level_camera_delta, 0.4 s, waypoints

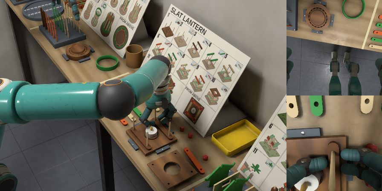R 46 935 976, 0 100 0, 85 0 53, 18, tips 0 -18 129, 12 17 131, -12 17 130. L -284 690 1327, 0 100 0, 63 0 -77, 126, tips 0 75 145, 12 -74 147, -12 -74 147. Base. Camera 953, 0 64 77, 100 0 0

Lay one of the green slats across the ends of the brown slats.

R500475500500500500501t500500500i500501500m500500500 L500500500
